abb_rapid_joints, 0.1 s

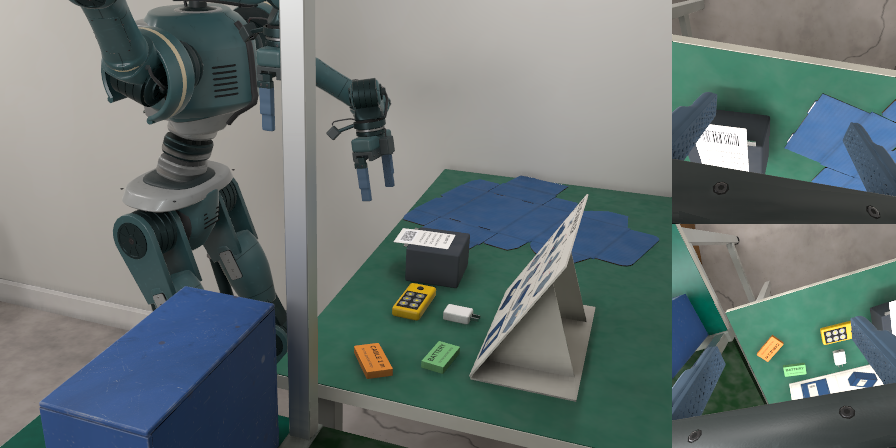R joints -19 136 34 110 -48 82 -141, 385 -263 388, 0 0 -100, 0 100 0, 110. L joints 51 30 -59 117 53 -104 68, 412 92 140, 19 -5 -98, 3 100 -5, 110. Torso joints 439. Base. Camera 1051 -1447 753, -40 83 -39, 90 44 0
T_ROB_R: MoveAbsJ [-19.5,135.6,34.3,110.0,-47.8,82.0,-141.5], vmax, fine, tool0;
T_ROB_R: g_MoveTo 110.0;
T_ROB_L: MoveAbsJ [50.6,29.9,-59.4,116.8,52.5,-104.4,68.0], vmax, fine, tool0;
T_ROB_L: g_MoveTo 110.0;
Set_torso [439.0];
Set_base [0.0,0.0,0.0];

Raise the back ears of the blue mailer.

T_ROB_L: MoveAbsJ [50.8,29.6,-59.6,116.9,53.9,-107.4,69.7], vmax, fine, tool0;
